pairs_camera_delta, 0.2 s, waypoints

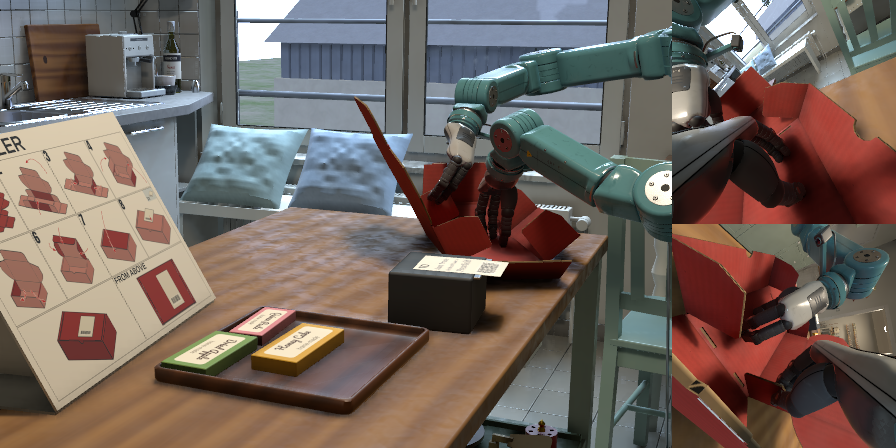R 186 -50 1797, -50 85 17, 2 21 -98, 0, tips 14 38 124, 21 49 123, 5 51 125. L 284 21 1734, 0 98 21, 23 21 -95, 43, tips 15 -18 124, 21 -76 125, 4 -75 125. Base. Camera 1253, 0 -98 -21

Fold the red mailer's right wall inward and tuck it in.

R: position x=+8 y=+9 z=+4 rotation rx=+0.3 ry=+0.5 rz=-1.1 thumb thumb_x=+7 thumb_y=+38 thumb_z=-21 index index_x=-2 index_y=-21 index_z=-12 middle middle_x=+0 middle_y=-16 middle_z=-9 | L: position x=+0 y=+9 z=+1 rotation rx=-0.4 ry=+0.0 rz=-0.2 grip=-1 thumb thumb_x=-1 thumb_y=-2 thumb_z=+0 index index_x=+0 index_y=-1 index_z=+1 middle middle_x=+0 middle_y=-1 middle_z=+0 | base forward=+0 left=+0 turn_left=+0.0
